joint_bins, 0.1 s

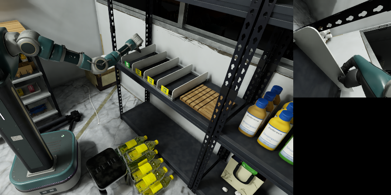R joints 3 56 49 56 70 -63 -94, 399 -785 730, 31 -52 -79, 93 35 13, 0, tips 14 39 124, 24 51 126, 6 54 125, -10 43 56, -22 42 51. Torso joints 499. Base. Camera -889 -469 1360, 74 -22 -64, -27 -96 1

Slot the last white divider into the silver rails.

129 128 128 127 128 128 127 0 128 128 128 128 128 128 128 128 128 128 128 128 128 128 128 128 128 128 128
